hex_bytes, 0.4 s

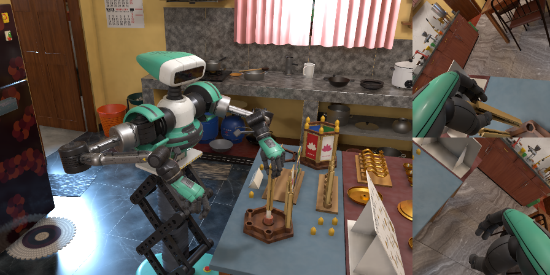R -51 700 989, -1 100 0, 95 1 -31, 34, tips 15 22 124, 24 71 125, 6 71 125, -10 40 66, -21 39 60. L 240 705 1247, 10 99 -4, -46 8 88, 17, tips 16 -31 124, 21 -65 126, 4 -61 128, -10 -41 66, -22 -39 60. Base. Camera 1031, -1 40 92, 100 2 0

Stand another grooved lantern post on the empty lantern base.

800800800800800800A3880080080080080080080080080080080080080080080083B84AB28800800800F9B800800800800800800800800800800800800800800800800800800
